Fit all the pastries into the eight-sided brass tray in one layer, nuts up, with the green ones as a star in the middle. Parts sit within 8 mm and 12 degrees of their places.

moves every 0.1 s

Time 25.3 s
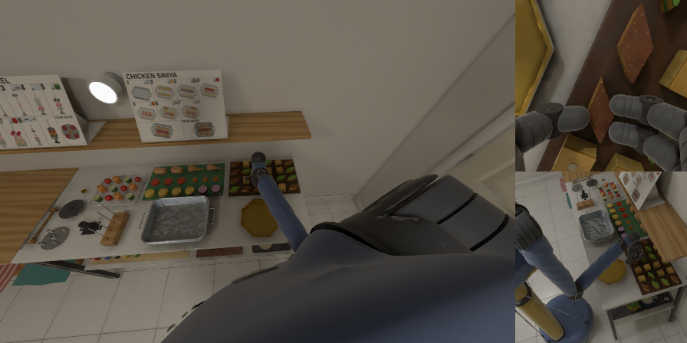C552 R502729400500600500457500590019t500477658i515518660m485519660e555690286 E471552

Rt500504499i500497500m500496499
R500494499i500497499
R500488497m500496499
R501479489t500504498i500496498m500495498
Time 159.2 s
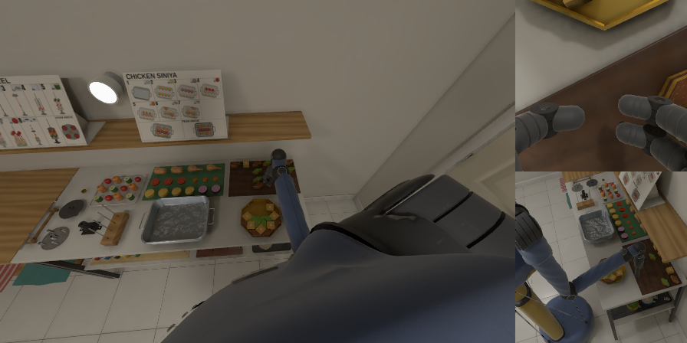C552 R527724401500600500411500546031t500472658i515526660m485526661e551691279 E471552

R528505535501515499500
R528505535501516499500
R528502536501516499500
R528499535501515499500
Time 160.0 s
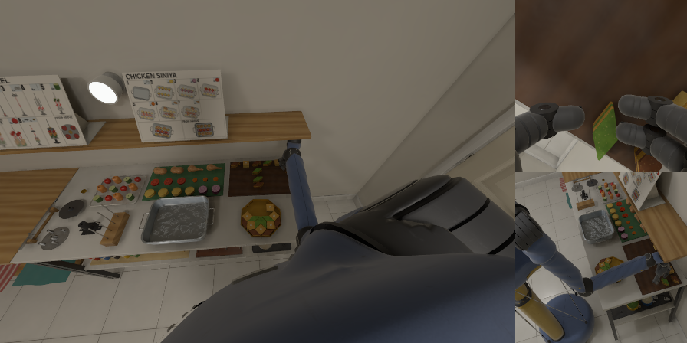C552 R551727432500600499442500581031t500472658i515526660m485526661e555685306 E471552

R513498517501514499500
R506497507501509499500
R502497501
hold
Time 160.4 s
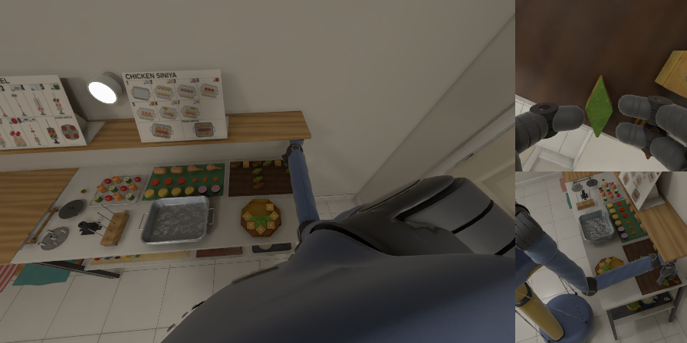C552 R556726438500600500456500590031t500472658i515526660m485526661e556683310 E471552

hold
hold
hold
R499499499
R498498499
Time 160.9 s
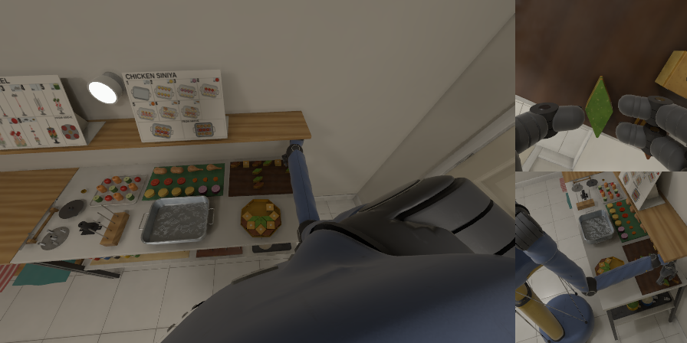C552 R556727438500600500456500590031t500472658i515526660m485526661e556683310 E471552

hold
hold
hold
R501499498
R502499497500501500500
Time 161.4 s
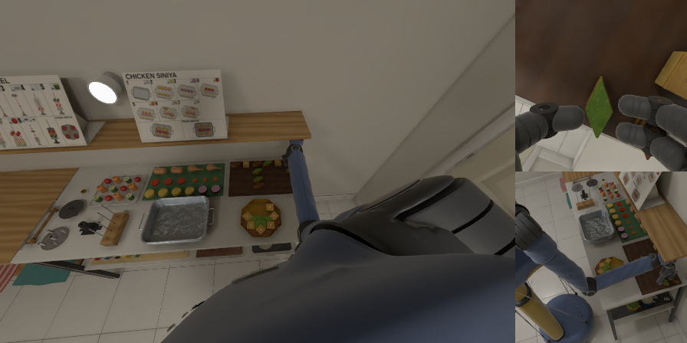C552 R556727438500600500456500590031t500472658i515526660m485526661e556683310 E471552

R501503498
R500506499
R499505499
hold
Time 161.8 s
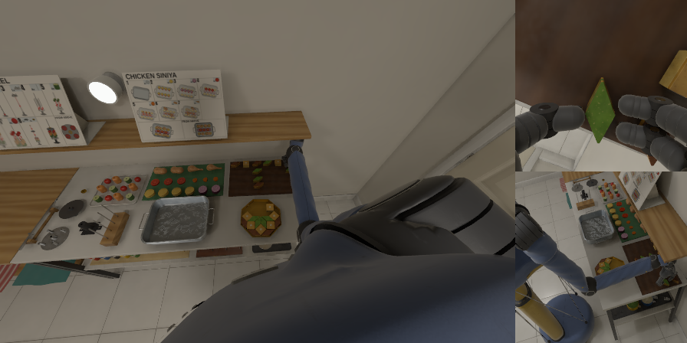C552 R556729438500600500457500590031t500472658i515526660m485526661e556684310 E471552

hold
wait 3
R501498499
hold
hold
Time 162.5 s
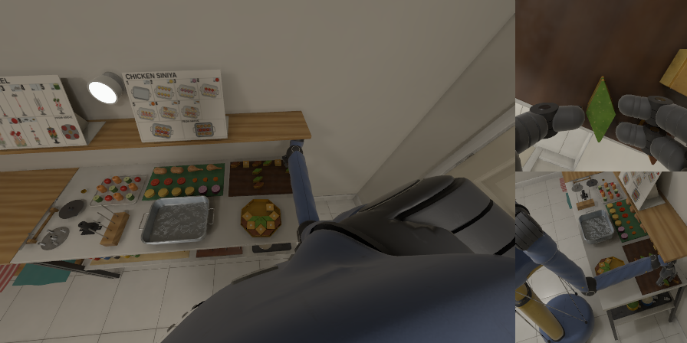C552 R557729438500600500457500590031t500472658i515526660m485526661e556684310 E471552

hold
R499497498t500507500i500495499m500494499
hold
Ri500495500
Rt500503500i500495500m500495500
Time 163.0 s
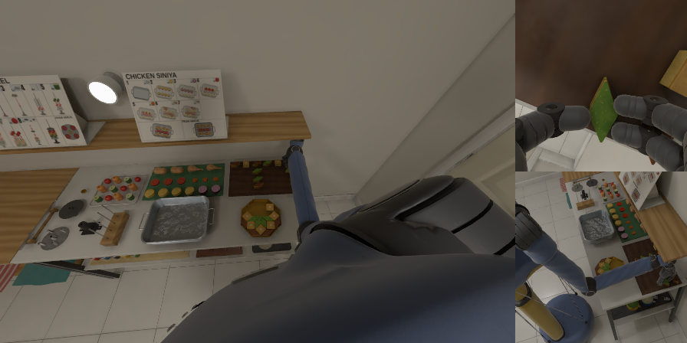C552 R557729438500600500457500590021t500478659i515522660m485522660e556684310 E471552

Rt500497500i500495500m500499500
Rt500498500i500500499
Rt500501498i500500499m500499499
Rt500505498i500497499m500496499
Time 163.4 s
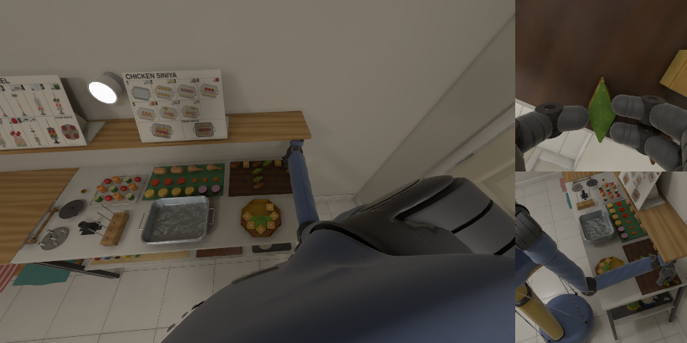C552 R557729438500600500457500590020t500477658i515520659m485520660e556684310 E471552

Rt500505498i500496499m500496498
Rt500501500i500501500m500499500
Rt500502499i500499499m500499499
Rt500504499i500498499m500497499
R500497499t500504498
R500493499
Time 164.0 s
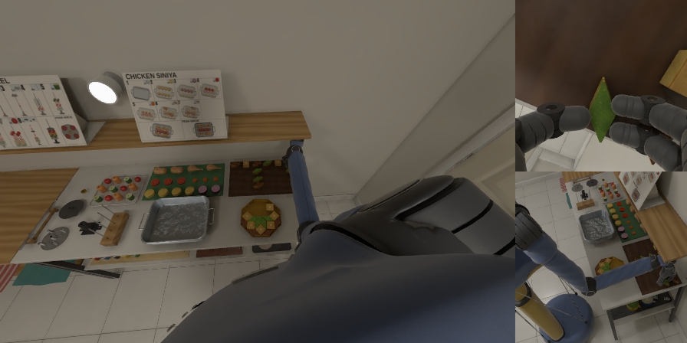C552 R557729438500600500457500590018t500478658i515519659m485520660e556684310 E471552

R497492495t500504498i500497499m500496498
R493495487e504503493
R489498478
R486498473i500497499
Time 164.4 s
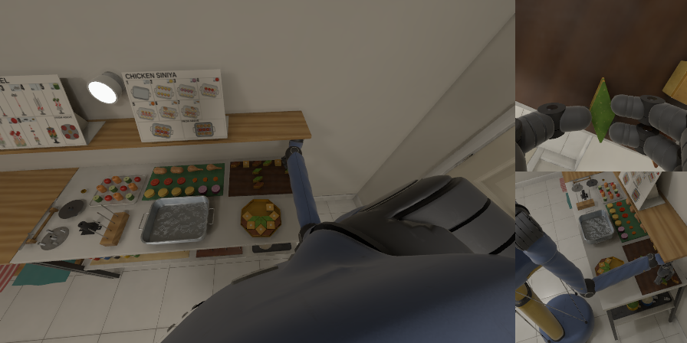C552 R554727433500600500457500590017t500479658i515519659m485519660e558685306 E471552

R485499471
R485499471t500504498i500497499m500496499
R485499471500501500500
R485499470t500505498i500497499
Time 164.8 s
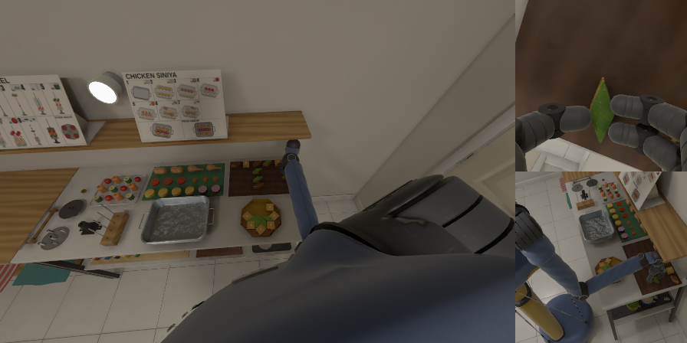C552 R548727422500600501457499590017t500479658i515518659m485519660e559688295 E471552

R484497470
R484494471
R485489471
R485481471499501500500
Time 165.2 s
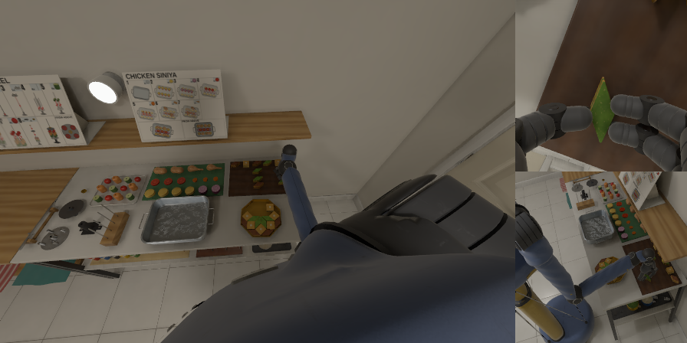C552 R541725409500600501458499591016t500480658i515518660m485519660e562690285 E471552

R485481471
R485488471
R485496470
R485498470
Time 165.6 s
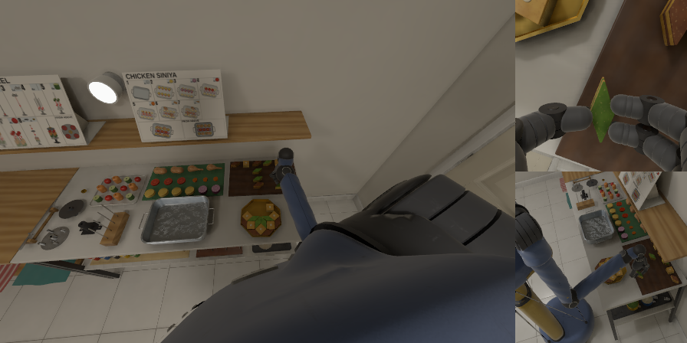C552 R536720399501600501459500591016t500480658i515518660m485519660e566690277 E471552

R484499471e505500481
R485499471i500496498m500495498e506500482
R485499471500501501500e506500481
R485499471e505500481
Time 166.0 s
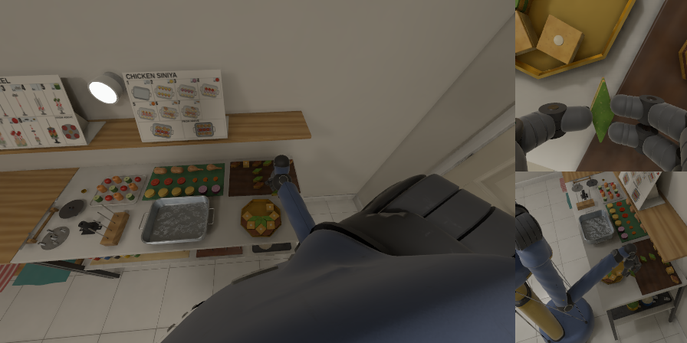C552 R529720387501600501459500591016t500480658i515518660m485518660e570690269 E471552

R485498471e505499482
R485499470499500500500e505499482
R484498471
R484499471
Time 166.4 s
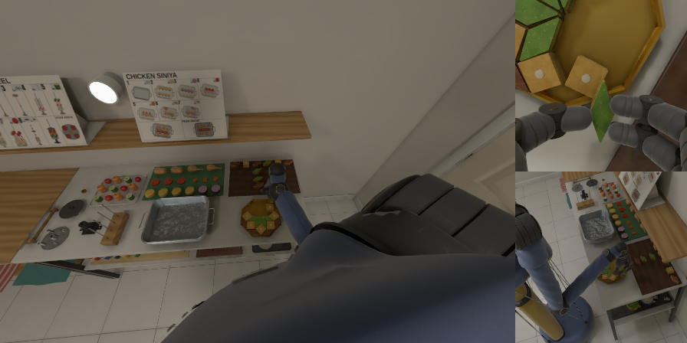C552 R522720373500600500459500591016t500480658i515518659m485518660e574689261 E471552

R484499471
R485499470500501500500
R487498473
R490499479
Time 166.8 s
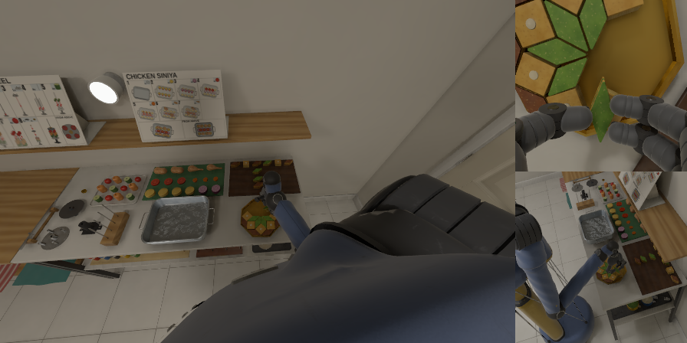C552 R516720362501600501460499592016t500480658i515518659m485518660e579688255 E471552

R493499487499500501500
hold
hold
hold
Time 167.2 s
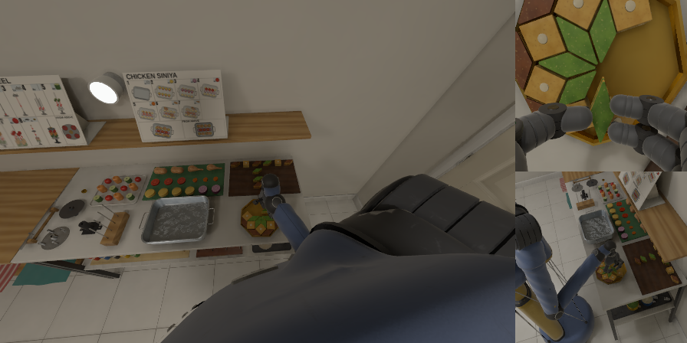C552 R514720359500600500460500592016t500480658i515518659m485518660e579688253 E471552

hold
hold
R500499498
hold
hold
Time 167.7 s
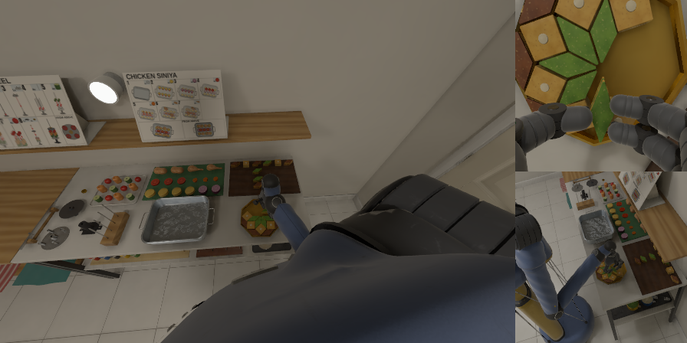C552 R514720359500600500460500592016t500480658i515518659m485518660e579688253 E471552

hold
R499502497500502500500
R499506496
R499509497500502500500
R500510498
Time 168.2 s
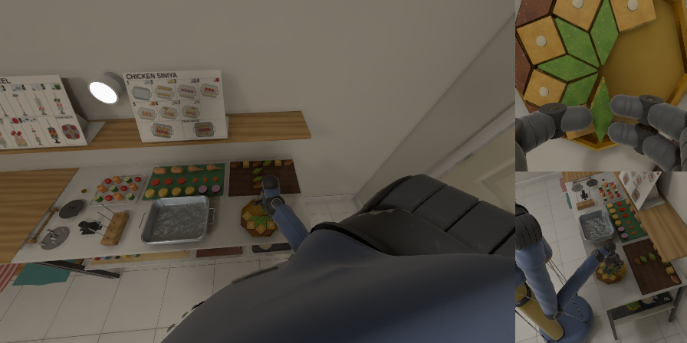C552 R514722358500600500462500593016t500480658i515518659m485518660e579688252 E471552

R500511499
R501511499
R501509499
R501505499
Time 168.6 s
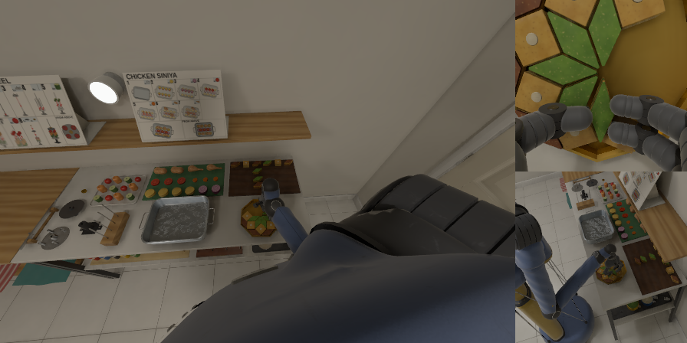C552 R515727358500600499463500593016t500480658i515518659m485518660e577688249 E471552

hold
hold
hold
Rt500502499i500498499m500498499
Rt500501500i500499500m500499500
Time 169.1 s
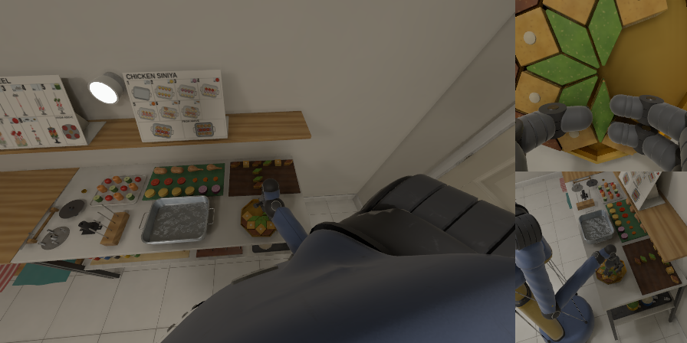C552 R515728358500600500463500593016t500480658i515518659m485518660e577688249 E471552

R499497498t500498500i500502500m500502500
Rt500497500i500503500m500503500
R500494499t500495500i500505500m500505500
R499492502500498500500t500489501i500511500m500511500
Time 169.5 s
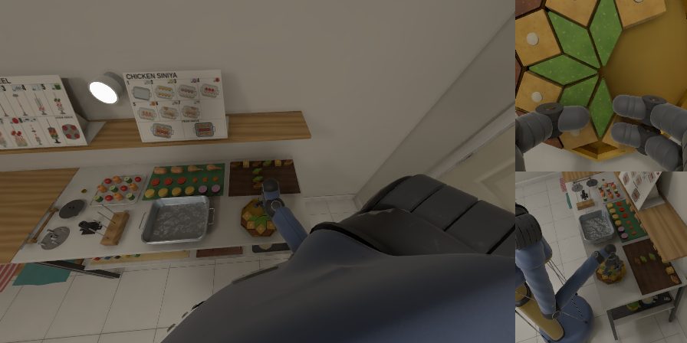C552 R515727358500600500463500593023t500476659i515521659m485522660e577688249 E471552

R494489514500493500500t500489502i500511501m500511500
R489489527500488500500t500492501
R486493536500486500500i500505500
R484497540500485500500t500499499m500502500
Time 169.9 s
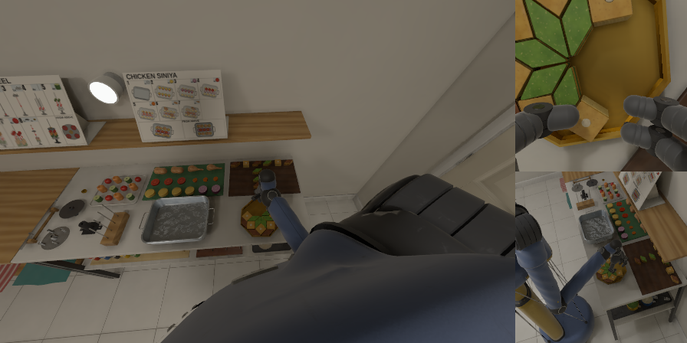C552 R511724368500600500449500586042t500467660i515531660m485531660e570690259 E471552

R483498542501485500500t500500499i500501500
R484497542501485500500
R484497542501485500500
R484498542501485500500
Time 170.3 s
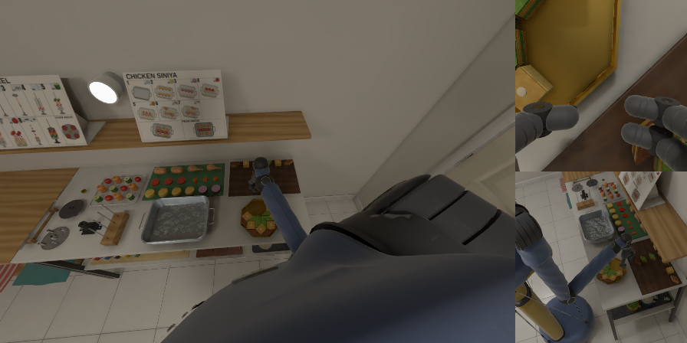C552 R503724389500600499429501571043t500467659i515532660m485532660e558691274 E471552

R483498542501485500500
R483499542501485500500
R484503542501485500500
R485506541501485500500
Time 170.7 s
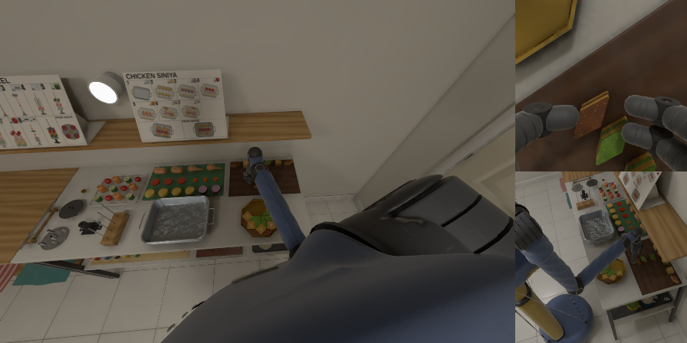C552 R497725407500600499415501553043t500467659i515532660m485532660e546689289 E471552

R484504541501485500500
R484500542502485501500
R484498542502485501500
R484498541501485500500
